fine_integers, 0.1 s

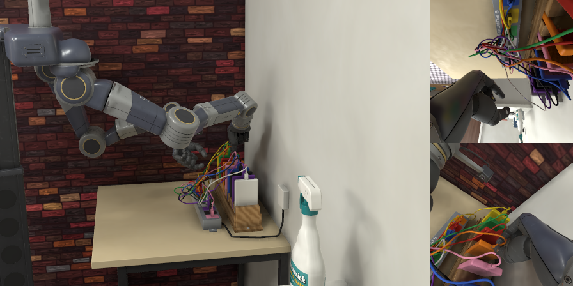R 634 -46 189, 2 9 -100, 33 94 9, 0, tips 14 39 124, 16 54 126, 7 45 63, -10 43 56, -22 42 51. L 490 -109 200, 24 -97 -1, 38 8 92, 9, tips 15 -29 124, 15 -64 125, 6 -43 74, -10 -40 66, -22 -39 60. Base. Camera -204 -1754 739, 40 88 -26, 91 -41 -1
63426,-4582,18859,5323,30858,1385,0,1405,3908,12417,1619,5436,12568,665,4527,6273,-995,4314,5577,-2188,4190,5065,48958,-10890,20031,15056,5015,-1230,926,1462,-2924,12438,1530,-6390,12547,631,-4310,7435,-1003,-4025,6592,-2158,-3905,5967,0,0,0

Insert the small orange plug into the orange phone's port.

63452,-4714,18179,5339,30889,1324,0,1705,5907,11617,2019,3336,11668,664,4486,6290,-1026,4254,5602,-2119,4109,5133,49032,-10851,20010,15055,5020,-1231,955,1439,-2947,12484,1477,-6395,12576,626,-4309,7444,-1006,-4026,6623,-2120,-3914,6001,-2,-9,-3
